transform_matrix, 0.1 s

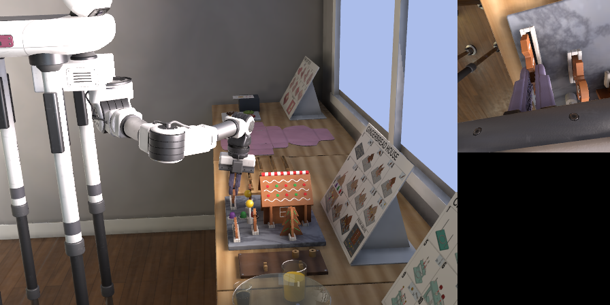R 603 -6 860, -15 1 -99, 99 2 -15, 6. Base. Camera 589 -1731 1529, 0 95 -30, 100 -1 -4
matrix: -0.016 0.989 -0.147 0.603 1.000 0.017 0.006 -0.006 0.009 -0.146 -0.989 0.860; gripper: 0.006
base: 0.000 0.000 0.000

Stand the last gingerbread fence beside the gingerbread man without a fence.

matrix: -0.016 0.989 -0.145 0.603 1.000 0.017 0.005 -0.006 0.008 -0.145 -0.989 0.858; gripper: 0.004
